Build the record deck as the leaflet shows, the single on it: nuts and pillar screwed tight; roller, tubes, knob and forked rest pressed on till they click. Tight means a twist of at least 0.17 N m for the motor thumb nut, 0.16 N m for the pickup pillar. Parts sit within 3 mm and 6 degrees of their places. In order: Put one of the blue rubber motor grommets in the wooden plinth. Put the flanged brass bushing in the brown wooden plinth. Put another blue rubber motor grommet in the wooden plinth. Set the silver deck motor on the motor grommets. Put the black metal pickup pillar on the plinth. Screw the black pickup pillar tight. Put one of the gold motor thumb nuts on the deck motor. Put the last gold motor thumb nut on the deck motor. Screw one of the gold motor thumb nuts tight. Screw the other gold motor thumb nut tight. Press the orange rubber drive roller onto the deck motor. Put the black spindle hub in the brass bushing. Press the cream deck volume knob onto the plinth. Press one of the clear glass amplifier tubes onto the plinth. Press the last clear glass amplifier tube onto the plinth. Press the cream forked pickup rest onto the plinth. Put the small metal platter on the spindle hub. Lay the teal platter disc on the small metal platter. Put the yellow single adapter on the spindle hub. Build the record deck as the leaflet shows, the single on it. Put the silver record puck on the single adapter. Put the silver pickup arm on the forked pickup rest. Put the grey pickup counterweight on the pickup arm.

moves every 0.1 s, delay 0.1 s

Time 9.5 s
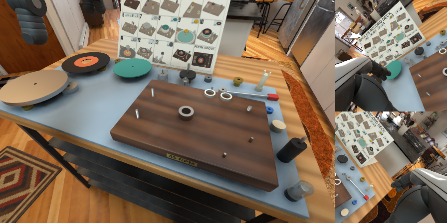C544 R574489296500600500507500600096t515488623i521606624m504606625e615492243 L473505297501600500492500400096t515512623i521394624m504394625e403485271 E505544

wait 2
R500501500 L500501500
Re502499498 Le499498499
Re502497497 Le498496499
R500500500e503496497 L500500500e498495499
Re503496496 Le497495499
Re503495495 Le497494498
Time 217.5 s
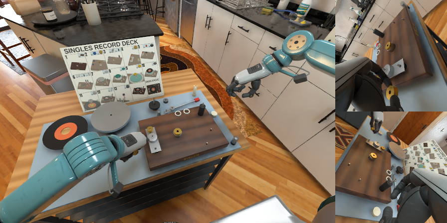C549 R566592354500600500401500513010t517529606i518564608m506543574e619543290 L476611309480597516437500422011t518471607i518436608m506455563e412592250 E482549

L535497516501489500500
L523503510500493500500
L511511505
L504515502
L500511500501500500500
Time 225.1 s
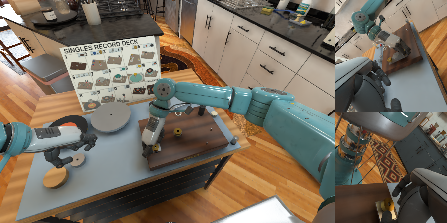C549 R487619314500600500447500415020t516523606i517571608m506543574e564567316 L439592294500600500427500432019t517477606i517430608m506456574e375565228 E482549

R500504500i501495500
R500502501i501495500
R500501500500503500500i500496500
R500500500500521500500t500502500i500499500
R501501501501540500500t500500499i500498499
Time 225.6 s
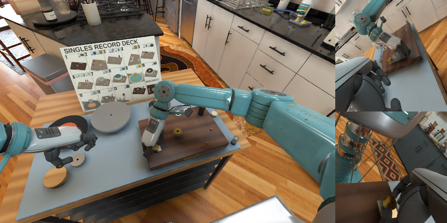C549 R487620314501600500437500423012t517527607i518564608m506543574e567568315 L439592294500600500427500432019t517477606i517430608m506456574e375565228 E482549

R502501501501550500500t500504498i501495497m500500497
R501500500500554501500t501508497i502491496
R501499500500554501500t501508497i502491496m500500497e527522477
R501499501500553501500t501509497i501489496m500500497e516531473
R501499500500553501500t501510496i501489495m500500497
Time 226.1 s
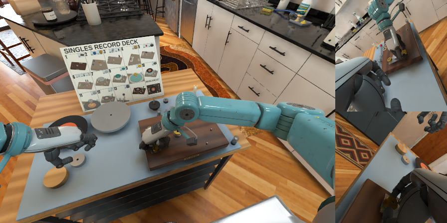C549 R488620314501600500400501507009t517529606i518562607m506543570e582576305 L439592294500600500427500432019t517477606i517430608m506456574e375565227 E482549

R501499500501550501500t501508497i501491496
R500499501501534501500t501503499i501496499m500500501
Rt500499499i501500499m500500502
R499499501500491500500t500498499i501501499
R499500500500474500500t499497500i500502499
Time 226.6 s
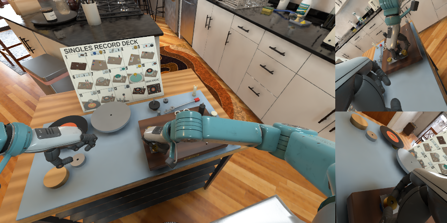C549 R488620314500600500412500548010t517528606i518564608m506543570e581582301 L439592294500600500427500432019t517477606i517430608m506456574e375565228 E482549

R499500500500462500500t499497500i499502500
R499500500500455500500t499496500i499504500
R500499501500452500500
R500499501499452500500t500499500i500503500m500500501 L500500500
R499500500499452500500m500500502
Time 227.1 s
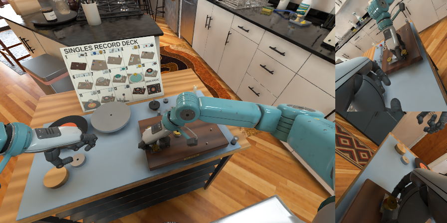C549 R488620314500600501404501471017t516524606i517568608m506543571e579572309 L439592294500600500427500432019t517477606i517430608m506456574e375565228 E482549

R498500499499452500500t501502500i500498500m500500503
R498499499499456500500t501505500i500495500m500500503
R499499499500463500500
R500500499500477500500t501504500i500495500
R500500500500494500500t500499500i500499500
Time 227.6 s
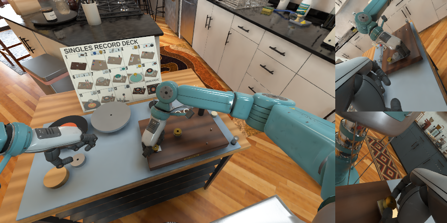C549 R487620314500600500446500416011t517528606i518564608m506543574e564569314 L439592294500600500427500432019t517477606i517430608m506456574e375565228 E482549

R501500501500517500500t500501499i500497498m500500499
R501501501501538499500t500505498i501494497m500500497
R501501501501551499500t501509496i502491495
R502500501500555500500t501508497m500500497
R501500500500554501500t501510497i502489496m500500497e530516480
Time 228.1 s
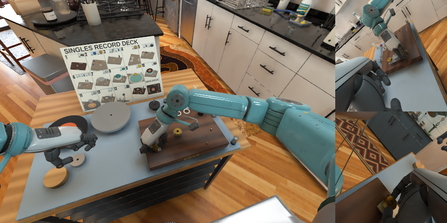C549 R487620314501600500406501467010t517529606i518564607m506543571e578571310 L439592294500600500427500432019t517477606i517430608m506456574e375565228 E482549

R501501500500553501500m500500497e518525476
R501501499500553501500t501509496m500500497
R501501499501551500500t501508497i502490496
R500501499501536501500t500503498i500496498m501500500
R500501499500516501500t500499500i499500500m500500502
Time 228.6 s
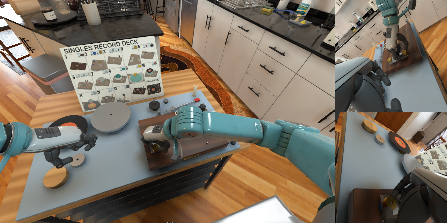C549 R488620314500600500414500551009t517529606i518563608m507543567e581584300 L439592294500600500427500432019t517477606i517430608m506456574e375565228 E482549

R499501500500494500500i500501500
R499501500500475500500t500497500i500502500
R499500500500462500500t500497501i500503500
R499500501500456500500t499496500i499504500
R499500501499453500500i500504500m500500501
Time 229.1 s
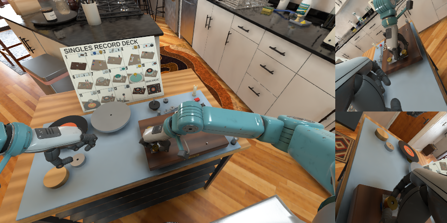C549 R488620314501600500400501507015t517525607i517567608m506543569e583576305 L439592294500600500427500432019t517477606i517430608m506456574e375565228 E482549

R499499500499452500500m500500503
R499499500499452501500i500501500m500500504
R499499500499452501500t501502500i500498500m500500504
R499499499500456500500t501505500i500495500
R499499499500462500500i500495500
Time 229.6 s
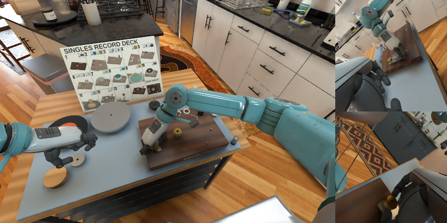C549 R487620314500600500430500429015t517526607i517567608m506543574e569571313 L439592294500600500427500432019t517477606i517430608m506456574e375565228 E482549

R499499500500475500500i501495500
R499500500500491500500t500502500
R500501500500515499500t500500499i500497498m500500499
R501501501501537499500t500504497i500494496m500500497
R502501501501550500500t501509496i501491495
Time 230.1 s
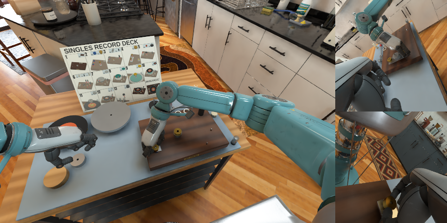C549 R487620314501600500427501431010t517528606i518563607m506543573e570571313 L439592294500600500427500432019t517477606i517430608m506456574e375565228 E482549

R502500501500554501500m500500497
R502500500500555501500t501509497i502489496m500500497
R501500500500554500500m500500497
R501500499500552501500i502488495m500500497
R501501499501551501500i502490496m500500497
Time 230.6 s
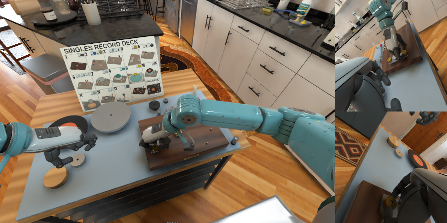C549 R488620314501600500403501522009t517529606i518564608m506543568e583577304 L439592294500600500427500432019t517477606i517430608m506456574e375565228 E482549

R500500499501538501500t500504498i501495498m500500499
R500500499500519501500t500499500i500500499m500500502
R499501500500496500500i500501500
R499501500500476500500t500498500i500502500
R499500500500463500500t500497500i500503500
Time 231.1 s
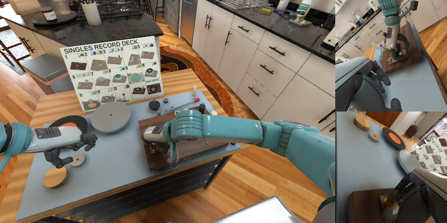C549 R488620314500600500408500540011t517528606i518565608m506543569e583580302 L439592294500600500427500432019t517477606i517430608m506456574e375565228 E482549

R499500500500456500500t499496500i499504500
R499500501500453500500i499504500m500500501
R499499501499452500500t500499500m500500503e483487515
R498499500499452500500m500500504
R498499499499452501500t501501500i501498500m500500504
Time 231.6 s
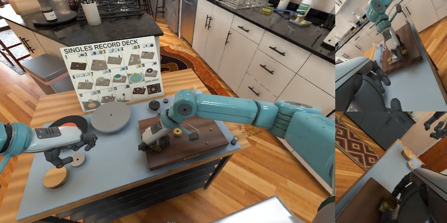C549 R487620314501600500409501457017t517524606i517570608m506543572e577571311 L439592294500600500427500432019t517477606i517430608m506456574e375565228 E482549

R499499499499455500500t501505500i501494500
R500499499500461500500
R500500499500474500500i500495500
Rt500498500i500499499
R500500501500513500500t500502498i501495497m500500498
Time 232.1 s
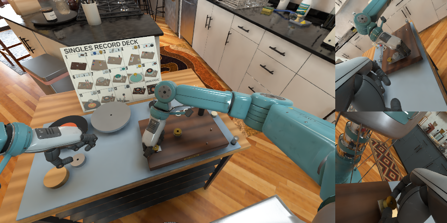C549 R487620314500600500447500415011t518527607i518564608m506543574e564569314 L439592294500600500427500432019t517477606i517430608m506456574e375565228 E482549

R500501501501535499500t500507497i501492496m500500497
R501501501501549499500t501510496i502491495m500500497
R502500501500554500500t501510497i502490496m500500497
R501500500500554501500t501510496i502489496m500500497e532511483
R501500500500553501500m500500497e521520479
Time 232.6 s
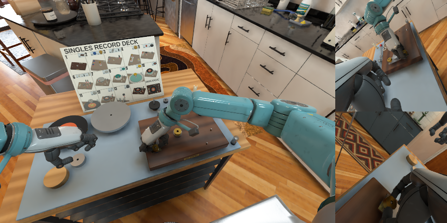C549 R488620314501600500402501482010t517529606i518564608m507543570e580573308 L439592294500600500427500432019t517477606i517430608m506456574e375565228 E482549

R501500500500540501500m500500497
R500500500500520501500
Rm500500497
hold
hold
